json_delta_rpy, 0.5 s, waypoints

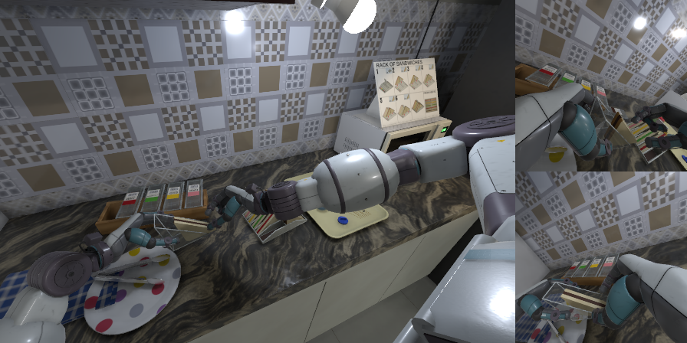R 580 -182 169, 21 77 -60, 96 -29 -3, 22, tips 21 28 153, 22 88 155, 8 55 93. L 621 -69 142, -20 -84 -50, -98 22 1, 51, tips 22 -22 153, 30 -94 154, 6 -94 154. Base. Head -34 35. Camera 132 -50 651, 68 -46 -57, -56 -83 0

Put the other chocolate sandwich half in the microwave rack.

{"right": {"position": {"x": 3.6, "y": 17.9, "z": -24.7}, "rotation": {"roll": -0.8, "pitch": -0.2, "yaw": -2.2}, "grip": 0.18, "thumb": {"thumb_x": -0.1, "thumb_y": 0.1, "thumb_z": 0.0}, "index": {"index_x": -0.4, "index_y": 0.2, "index_z": 0.1}, "middle": {"middle_x": -0.1, "middle_y": 0.2, "middle_z": 0.3}}, "left": {"position": {"x": 0.6, "y": 0.4, "z": 0.2}, "rotation": {"roll": -0.2, "pitch": 0.0, "yaw": 0.0}, "grip": 0.31, "thumb": {"thumb_x": 2.8, "thumb_y": -39.0, "thumb_z": -11.0}, "index": {"index_x": -0.6, "index_y": 25.3, "index_z": -6.1}, "middle": {"middle_x": 0.2, "middle_y": 13.9, "middle_z": -4.2}}, "base": {"forward": -0.1, "left": 0.0, "turn_left": 0.0}}
